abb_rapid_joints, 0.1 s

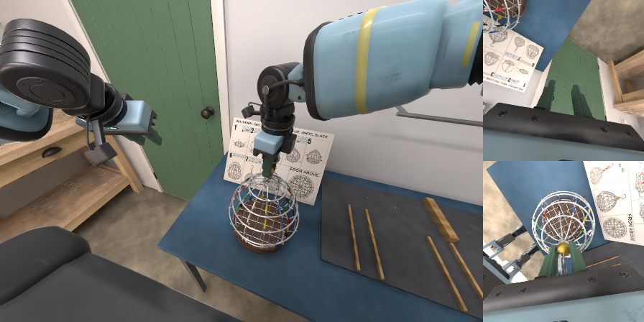R joints 149 -7 -127 76 -38 69 163, 481 53 293, 0 1 -100, 97 -25 0, 23. L joints 138 74 -87 135 84 -98 -105, 409 344 371, 53 16 -84, -30 96 0, 32. Torso joints 459. Base. Head 18 40. Camera 162 27 585, 73 24 -64, 31 -95 0
T_ROB_R: MoveAbsJ [149.1,-6.5,-127.1,75.9,-37.8,68.8,163.1], vmax, fine, tool0;
T_ROB_R: g_MoveTo 22.9;
T_ROB_L: MoveAbsJ [137.5,74.4,-86.8,135.3,83.7,-98.0,-104.9], vmax, fine, tool0;
T_ROB_L: g_MoveTo 32.2;
Set_torso [458.5];
Set_base [0.0,0.0,0.0];
Set_head [18.1,40.1];

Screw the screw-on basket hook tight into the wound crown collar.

T_ROB_R: MoveAbsJ [149.5,-6.8,-127.8,75.9,-37.1,68.6,166.4], vmax, fine, tool0;
T_ROB_R: g_MoveTo 0.0;
Set_base [0.0,-0.1,0.0];
